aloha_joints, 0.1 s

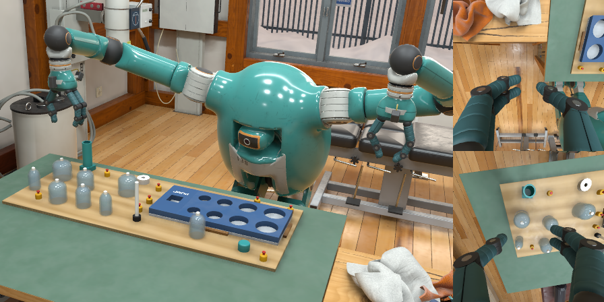R joints 127 106 -81 87 109 -102 -76, 472 -488 198, 2 7 -100, 2 100 7, 70, tips 0 -44 146, 12 43 146, -12 43 146. L joints 140 115 -78 113 -65 113 -57, 372 419 243, 1 0 -100, 0 -100 0, 24, tips 0 21 146, 12 -20 147, -12 -20 147. Torso joints 338. Base. Camera 1638 483 690, -87 -34 -36, -39 92 6
[2.441, 2.000, -1.368, 1.970, -1.135, 1.966, -0.992, 0.19, 0.000, 0.021, 0.146, 0.012, -0.020, 0.147, -0.012, -0.020, 0.147, 2.214, 1.846, -1.414, 1.522, 1.897, -1.783, -1.333, 0.56, 0.000, -0.044, 0.146, 0.012, 0.043, 0.146, -0.012, 0.043, 0.146, 0.338, 0.000, 0.000, 0.000]

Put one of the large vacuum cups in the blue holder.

[2.442, 2.000, -1.367, 1.969, -1.134, 1.967, -0.993, 0.20, 0.000, 0.021, 0.146, 0.012, -0.020, 0.147, -0.012, -0.020, 0.147, 2.336, 1.814, -1.564, 1.491, 1.854, -1.780, -1.359, 0.56, 0.000, -0.044, 0.146, 0.012, 0.044, 0.147, -0.012, 0.044, 0.147, 0.338, 0.000, 0.000, 0.000]
